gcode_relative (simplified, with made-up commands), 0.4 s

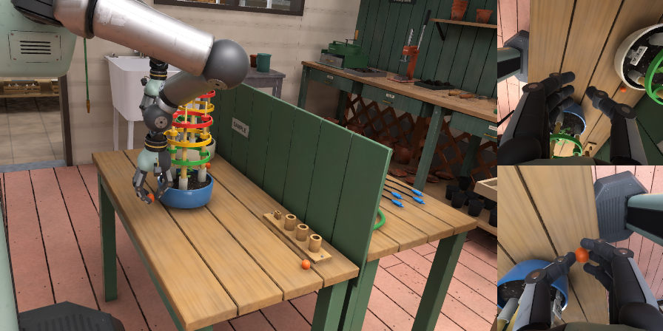R 312 -106 815, -5 6 -100, -99 15 6, 17, tips 0 -15 143, 23 10 145, 0 20 147, -23 11 144. L 449 279 923, -3 1 -100, 97 23 -3, 17, tips 0 18 145, 23 -17 146, 0 -17 147, -23 -17 146. Base. Camera -14 -1138 1363, 49 79 -38, 87 -49 10

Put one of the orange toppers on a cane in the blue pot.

T1 G91 G1 X7.8 Y34.6 Z86.3 A0.1 B-0.3 C-10.6 S1.7
T2 G91 G1 X0.0 Y0.0 Z0.0 A0.0 B0.0 C0.0 S18.0
